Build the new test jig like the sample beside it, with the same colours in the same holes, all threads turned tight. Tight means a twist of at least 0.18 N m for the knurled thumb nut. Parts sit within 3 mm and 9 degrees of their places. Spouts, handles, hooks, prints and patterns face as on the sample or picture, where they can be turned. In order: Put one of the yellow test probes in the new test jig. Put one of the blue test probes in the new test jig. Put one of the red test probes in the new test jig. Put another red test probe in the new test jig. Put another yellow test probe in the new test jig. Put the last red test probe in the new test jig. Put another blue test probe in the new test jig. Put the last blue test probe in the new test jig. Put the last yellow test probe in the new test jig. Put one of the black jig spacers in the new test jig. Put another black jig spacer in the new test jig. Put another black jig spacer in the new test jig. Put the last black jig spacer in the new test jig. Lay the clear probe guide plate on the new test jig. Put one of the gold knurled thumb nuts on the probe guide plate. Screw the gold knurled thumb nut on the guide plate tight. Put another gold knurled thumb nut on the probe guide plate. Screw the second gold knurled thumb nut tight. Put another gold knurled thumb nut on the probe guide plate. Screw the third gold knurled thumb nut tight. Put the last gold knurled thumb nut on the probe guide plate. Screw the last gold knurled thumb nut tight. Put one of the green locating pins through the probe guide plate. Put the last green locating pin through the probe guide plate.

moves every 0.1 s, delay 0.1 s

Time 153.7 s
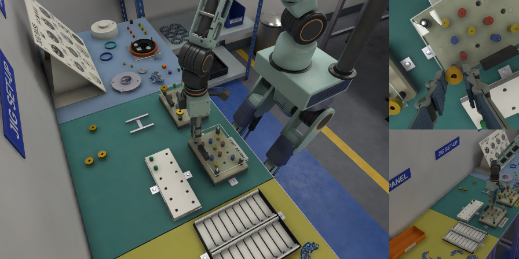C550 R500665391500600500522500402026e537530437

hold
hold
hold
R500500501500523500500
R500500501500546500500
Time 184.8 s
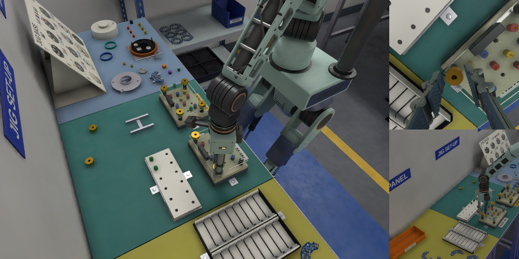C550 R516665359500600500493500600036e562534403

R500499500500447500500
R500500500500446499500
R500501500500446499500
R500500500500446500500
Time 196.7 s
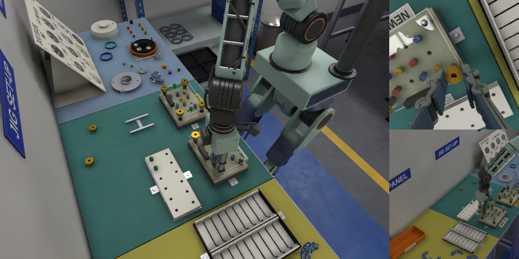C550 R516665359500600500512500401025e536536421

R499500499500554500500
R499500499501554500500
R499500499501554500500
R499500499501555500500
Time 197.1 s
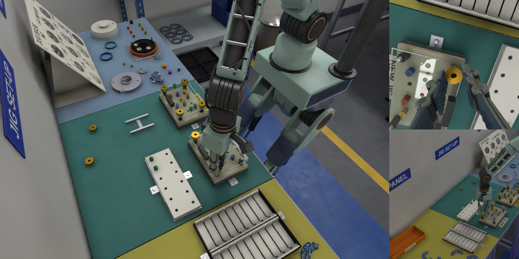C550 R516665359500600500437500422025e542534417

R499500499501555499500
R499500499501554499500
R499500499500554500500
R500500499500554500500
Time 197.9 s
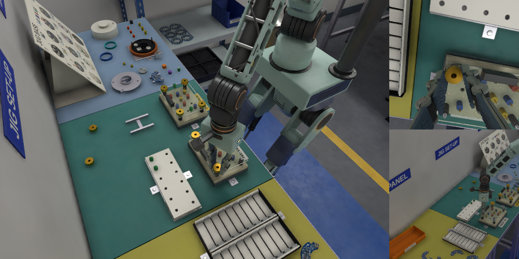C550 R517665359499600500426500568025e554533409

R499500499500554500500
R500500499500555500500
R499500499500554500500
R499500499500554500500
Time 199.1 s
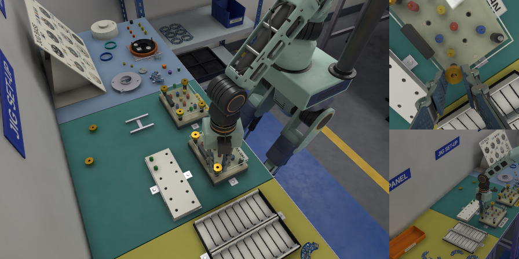C550 R517665358500600499600500497025e571537396

R499499499501554500500
R499499499500550500500
R499499499500532500500
hold
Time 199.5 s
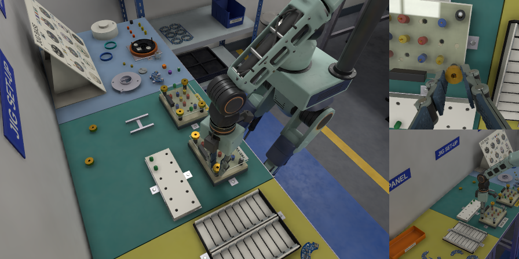C550 R517665358500600500568500427025e578540391

hold
R499499499500500500500
hold
hold
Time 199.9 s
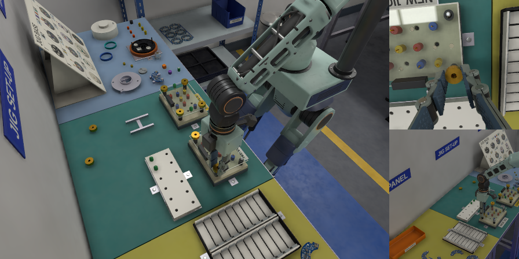C550 R517665358500600500560500420025e578541390

R499499499500499500511
hold
hold
hold
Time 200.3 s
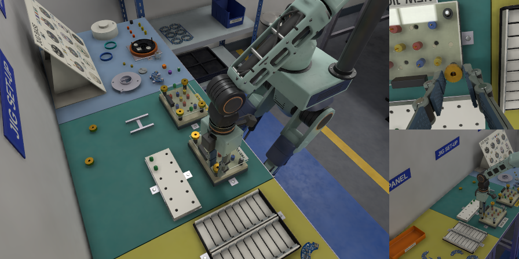C550 R516664358500600500560500420036e578541390

R501501500500496500500
R501501500500477500500
R501500501500457500500
R500500501500448500500
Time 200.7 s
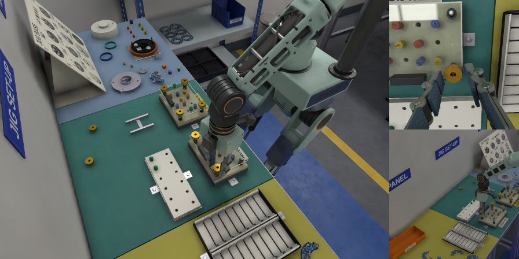C550 R516664358500600500571500429037e577540391

R500500501500446500500
R500500500500445500500
R500500500500446499500
R500500500500446499500
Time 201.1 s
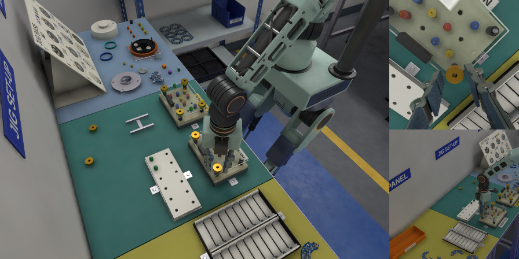C550 R516665358500600500600500501037e571537396

R500500500499446500500
R501500500499446500500
R501500500500446500500
R500500500500446500500
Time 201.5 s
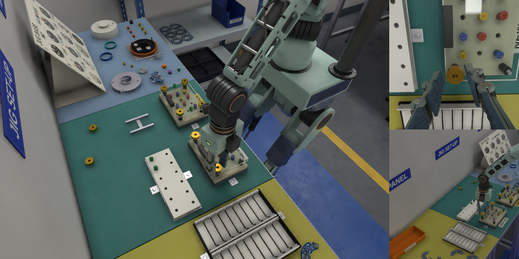C550 R517665358500600500568500573037e565534401

R499500500500446500500
R499500501500446500500
R500499500500446499500
R501500500500446499500e489499508
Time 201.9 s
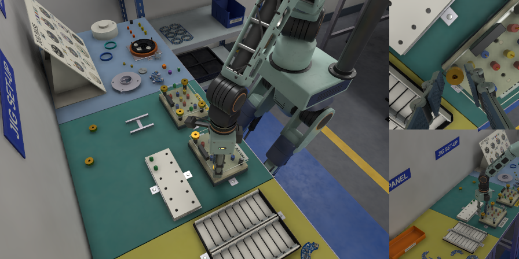C550 R516665358499600500494500600037e559533405

R500500500500446500500
R500500500500446500500
R500500500500446500500
R500500500500446500500
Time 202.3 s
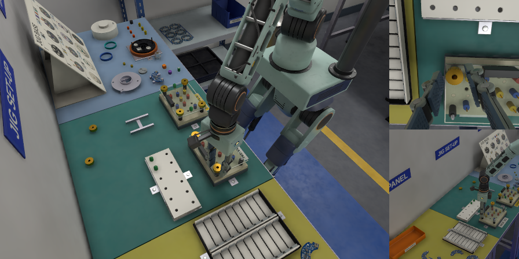C550 R516665358500600500423500564037e554533409

R500500500500446500500
R500500501500446500500
R500500500499447499500
R500500500500446499500
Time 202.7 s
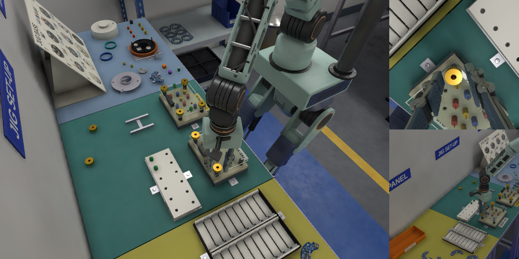C550 R516665359499600500401499489037e548533413

R499500500500447500500
R501500500499446500500
R501500500499446500500
R500500500500446500500
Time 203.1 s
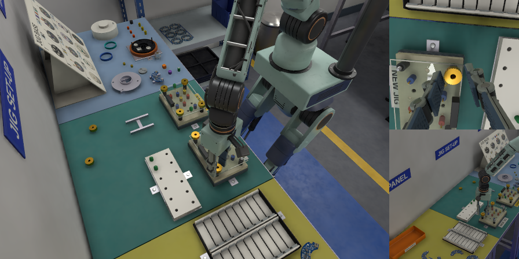C550 R516665359500600500440500420037e541535418

R500500500500446500500
R500500500499447500500
R500500501499446500500
R500500500500446500500
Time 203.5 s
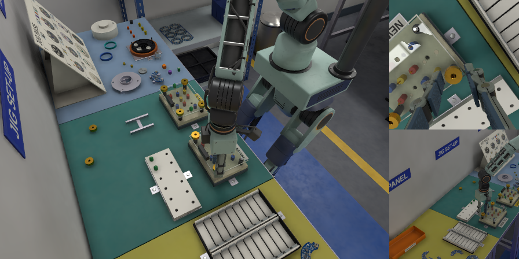C550 R516665359500600500516500401037e535537422

R500500500500446501500
R499500500499446501500e487507509
R500500500499450500463
R500500500500469500500
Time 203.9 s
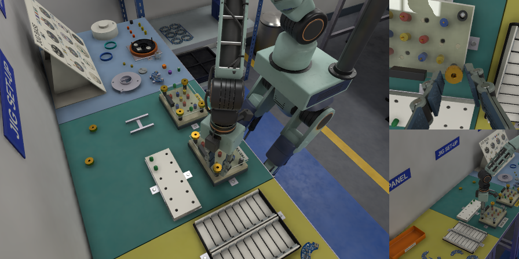C550 R516665359499600500583500444037e529540427

R500500500500488500500
hold
R499500500
hold
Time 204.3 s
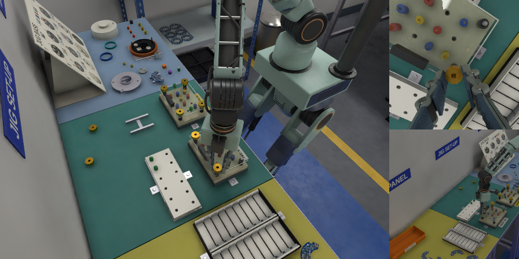C550 R516665359500600500595500470026e526542428

hold
hold
R499500500500523500500
R499500500500545499500
R499500500500554499500
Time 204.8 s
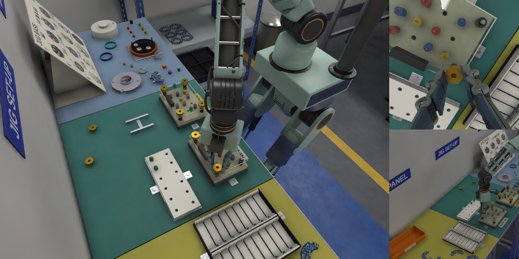C550 R516665359500600500590500457026e527541427

R499500499500554499500
R499500499500555499500
R499500499500555500500
R499500499500555500500
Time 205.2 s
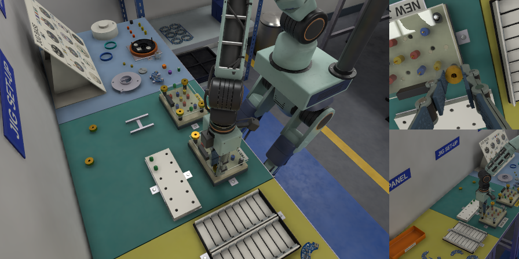C550 R516665359500600500533500406026e534537423

R499500499500554500500
R499500499501553500500
R499500499501554500500
R499500499501555500500
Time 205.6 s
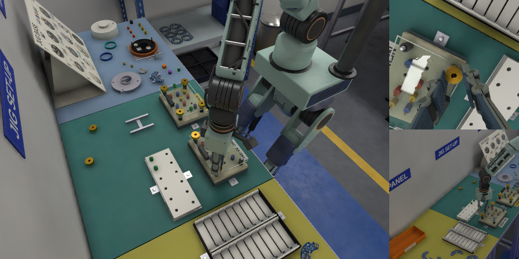C550 R516665359500600500455500411026e540535419

R500500499501555500500
R500500499500556500500
R500500499500556500500
R500500499500556500500
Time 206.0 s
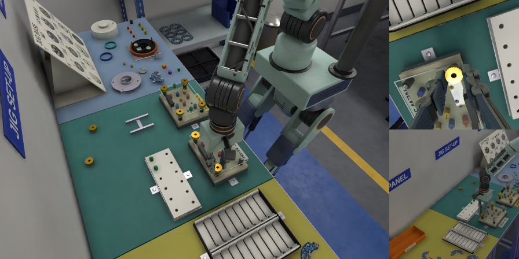C550 R516665359500600500405500469025e546533414

R500500499500556500500
R500500499500556500500
R500500499500555500500
R500500500500556500500
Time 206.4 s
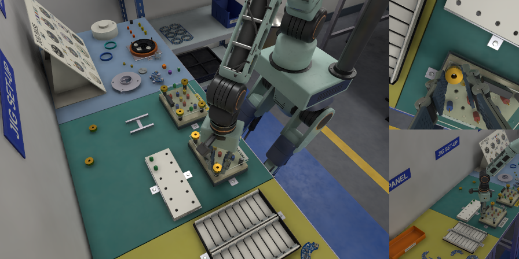C550 R516665359500600500412500547027e552533410

R501500501501556500500
R501500500501555500500
R501500500500557500500
R501500499500556500500
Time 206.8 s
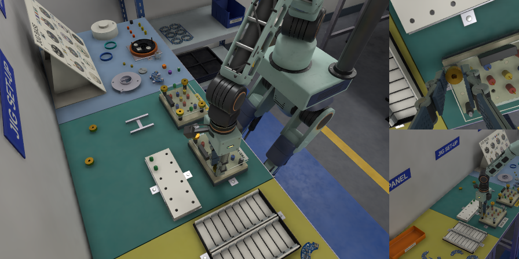C550 R516665359500600500473500596026e557533406

R501500499500556500500
R500501499500556500500
R500501499500555500500
R500501499500555500500
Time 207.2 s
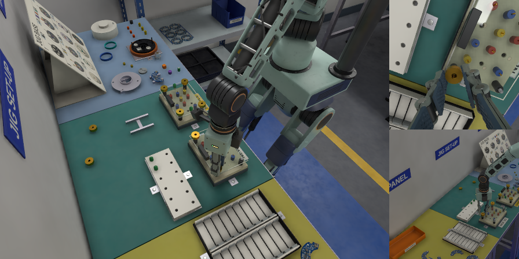C550 R517664359500600500551500586027e563534401

R500501499500556500500
R499501499500556500500
R499500500501553501500
R499500500501535501500
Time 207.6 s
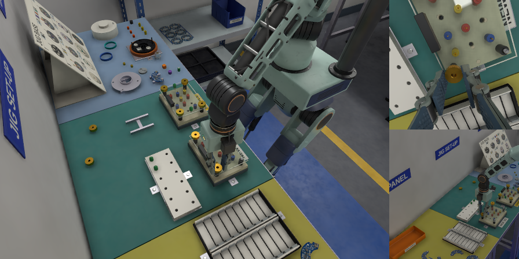C550 R517664358500600499597500523026e569536397

R500500500500518500500
hold
R500500500500503500500
hold
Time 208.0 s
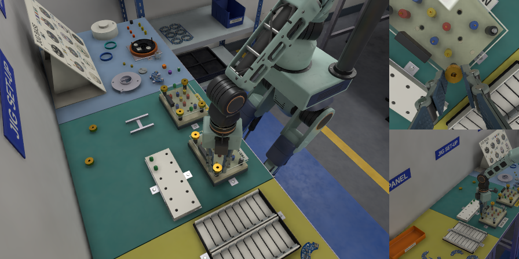C550 R517664358500600500600500491026e572537395

hold
R500500500500517500500
R500500500500534500500
R500501501500540501500
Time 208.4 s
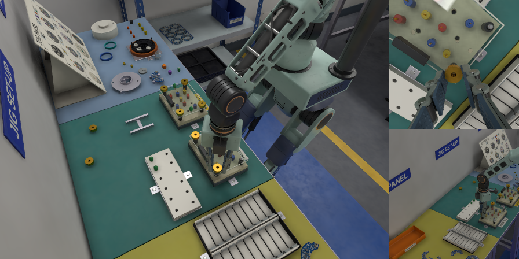C550 R517664358500600500597500475026e572537394

R500501501500540501500
R500501501500541500500e514510489
R500501500501539499500e516513486
R500501500501526500500e515511487
